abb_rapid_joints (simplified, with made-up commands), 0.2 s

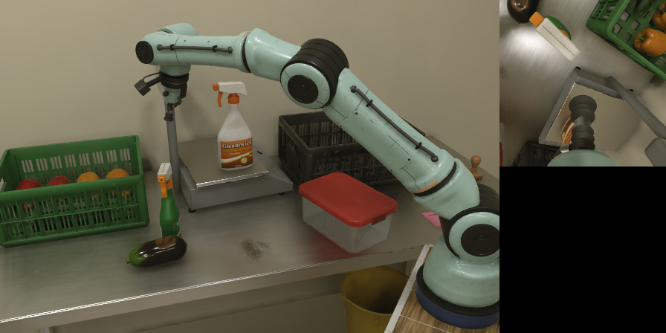R joints -19 45 -26 53 19 71 86, 981 -44 343, 25 0 -97, 97 4 25, 40. Camera 220 828 777, 46 -76 -45, -86 -51 -2
MoveAbsJ [-18.7,44.6,-26.2,53.4,18.8,70.9,85.5], v10, fine, tool0;
g_MoveTo 40.0;

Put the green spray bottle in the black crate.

MoveAbsJ [-15.6,53.4,-21.4,39.1,17.1,86.9,87.5], v300, fine, tool0;
